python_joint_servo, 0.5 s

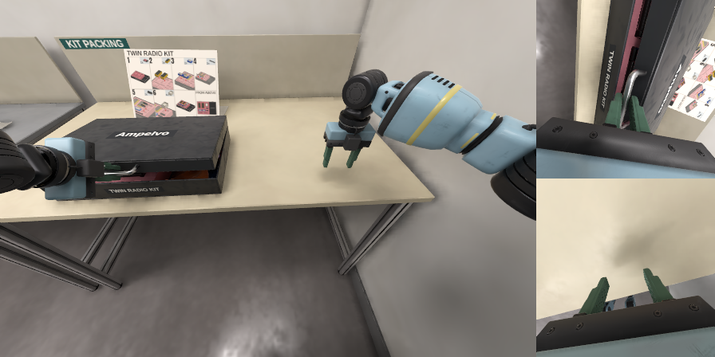R joints 122 29 -84 71 88 -95 43, 630 -209 73, 0 0 -100, -3 -100 0, 61. L joints 120 80 -83 127 58 -68 147, 537 380 120, 68 5 -73, 73 5 68, 14. Torso joints 337. Base. Head 0 45. Camera 218 0 420, 71 0 -71, 0 -100 0
right.servo_j([2.130, 0.512, -1.473, 1.235, 1.542, -1.663, 0.750])
right.gripper.move(0.061)
left.servo_j([2.091, 1.388, -1.453, 2.209, 1.007, -1.189, 2.564])
left.gripper.move(0.014)
torso.move(0.337)
base.move(0.000, 0.000, 0.000)
head.move(0.000, 0.787)

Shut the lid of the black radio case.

right.servo_j([2.126, 0.512, -1.474, 1.232, 1.541, -1.660, 0.748])
left.servo_j([2.102, 1.394, -1.513, 2.216, 0.970, -1.156, 2.589])
torso.move(0.338)
